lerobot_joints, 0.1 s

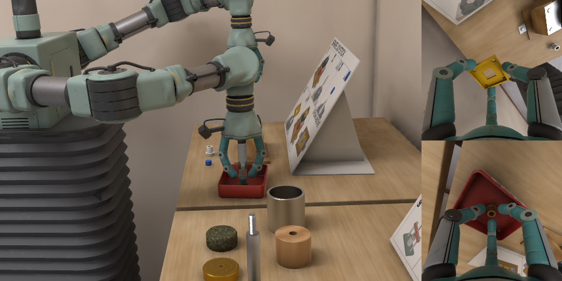R joints 93 36 -90 81 -125 112 95, 576 -230 33, 0 0 -100, -6 100 0, 27, tips 0 -22 147, 19 11 146, -19 11 147. L joints 113 30 -103 78 -108 114 -78, 564 195 161, 0 0 -100, 6 -100 0, 57, tips 0 29 146, 34 -20 147, -34 -21 147. Torso joints 242. Base. Camera 639 -1348 471, -11 95 -30, 99 10 -5
{"right_j1.pos": 92.6, "right_j2.pos": 35.7, "right_j3.pos": -89.8, "right_j4.pos": 81.0, "right_j5.pos": -125.1, "right_j6.pos": 112.1, "right_j7.pos": 95.0, "right_grip.pos": 19, "right_thumb_x.pos": 0.0, "right_thumb_y.pos": -21.6, "right_thumb_z.pos": 146.9, "right_index_x.pos": 18.9, "right_index_y.pos": 10.7, "right_index_z.pos": 146.4, "right_middle_x.pos": -18.7, "right_middle_y.pos": 11.1, "right_middle_z.pos": 146.9, "left_j1.pos": 113.4, "left_j2.pos": 30.3, "left_j3.pos": -102.8, "left_j4.pos": 78.2, "left_j5.pos": -108.3, "left_j6.pos": 114.2, "left_j7.pos": -77.8, "left_grip.pos": 40, "left_thumb_x.pos": 0.0, "left_thumb_y.pos": 29.2, "left_thumb_z.pos": 146.4, "left_index_x.pos": 34.2, "left_index_y.pos": -20.3, "left_index_z.pos": 146.7, "left_middle_x.pos": -34.4, "left_middle_y.pos": -20.6, "left_middle_z.pos": 146.6, "t1.pos": 242.5, "forward.pos": 0.0, "left.pos": 0.0, "turn_left.pos": 0.0}

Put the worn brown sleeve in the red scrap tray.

{"right_j1.pos": 96.1, "right_j2.pos": 35.5, "right_j3.pos": -90.2, "right_j4.pos": 80.5, "right_j5.pos": -124.1, "right_j6.pos": 115.1, "right_j7.pos": 93.3, "right_grip.pos": 19, "right_thumb_x.pos": 0.0, "right_thumb_y.pos": -22.1, "right_thumb_z.pos": 146.9, "right_index_x.pos": 19.6, "right_index_y.pos": 10.5, "right_index_z.pos": 146.4, "right_middle_x.pos": -18.9, "right_middle_y.pos": 11.3, "right_middle_z.pos": 146.8, "left_j1.pos": 113.4, "left_j2.pos": 30.4, "left_j3.pos": -102.8, "left_j4.pos": 78.3, "left_j5.pos": -108.3, "left_j6.pos": 114.2, "left_j7.pos": -77.8, "left_grip.pos": 29, "left_thumb_x.pos": 0.0, "left_thumb_y.pos": 24.0, "left_thumb_z.pos": 145.0, "left_index_x.pos": 18.3, "left_index_y.pos": -15.1, "left_index_z.pos": 142.7, "left_middle_x.pos": -18.5, "left_middle_y.pos": -16.4, "left_middle_z.pos": 142.6, "t1.pos": 242.5, "forward.pos": 0.2, "left.pos": 0.0, "turn_left.pos": 0.0}
